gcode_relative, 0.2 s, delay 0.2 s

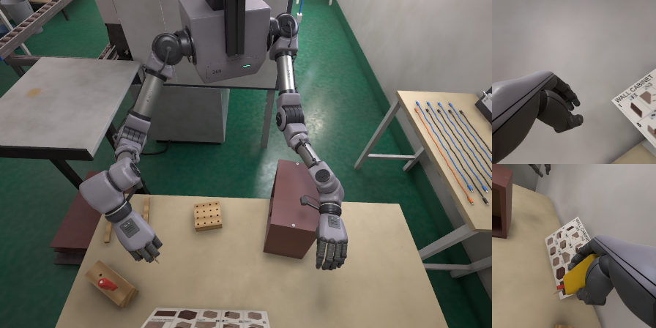R 571 -431 1124, 0 4 -100, 92 39 2, 29, tips -11 23 118, 22 61 123, 5 73 125, -14 82 122, -32 66 109. L 801 4 1126, 62 -41 -67, -56 37 -74, 16, tips 15 -31 124, 22 -62 125, 5 -62 125, -12 -63 122, -32 -64 110. Base. Camera 909 -294 1855, -56 25 -79, 37 93 3

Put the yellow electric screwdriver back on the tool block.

T1 G91 G1 X-12.5 Y-40.4 Z-13.5 A0.0 B0.0 C-5.6 S14.0
T2 G91 G1 X0.0 Y0.0 Z0.0 A0.0 B0.0 C0.0 S16.9
